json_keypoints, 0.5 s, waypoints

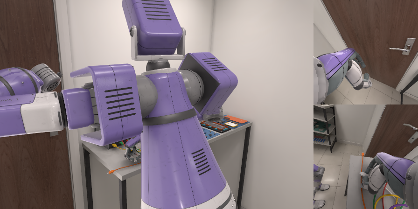R 360 -130 863, -22 9 -97, 44 90 -1, 2, tips 18 34 106, 18 57 108, 7 45 64, -10 42 57. L 420 261 1132, 24 -25 -94, -71 -71 0, 12, tips 18 -28 106, 18 -66 108, 6 -44 74, -10 -40 66. Base. Camera -469 435 1428, 74 -62 -27, -64 -77 1
{"right": {"points": [386.4, -141.0, 979.9, 355.7, -139.6, 863.4, 365.3, -120.2, 863.1], "thumb": [17.8, 34.3, 106.1], "index": [18.4, 57.4, 107.7], "middle": [6.6, 44.5, 64.4], "ring": [-10.1, 42.1, 57.2]}, "left": {"points": [390.7, 291.1, 1245.0, 408.3, 250.2, 1132.5, 431.1, 272.8, 1132.4], "thumb": [17.7, -27.7, 106.0], "index": [17.5, -65.9, 108.1], "middle": [6.4, -43.6, 73.9], "ring": [-10.1, -39.9, 65.7]}, "base": [0.0, 0.0, 0.000]}

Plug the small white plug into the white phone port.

{"right": {"points": [361.4, -157.2, 975.8, 331.5, -165.7, 859.5, 333.4, -145.5, 859.3], "thumb": [17.7, 37.9, 104.3], "index": [19.3, 53.6, 106.0], "middle": [6.6, 44.6, 64.7], "ring": [-10.1, 42.0, 57.4]}, "left": {"points": [390.7, 291.1, 1245.0, 408.2, 250.1, 1132.4, 431.2, 273.0, 1132.3], "thumb": [17.8, -27.3, 106.7], "index": [17.5, -66.1, 107.4], "middle": [6.4, -43.8, 74.1], "ring": [-10.1, -39.9, 65.8]}}
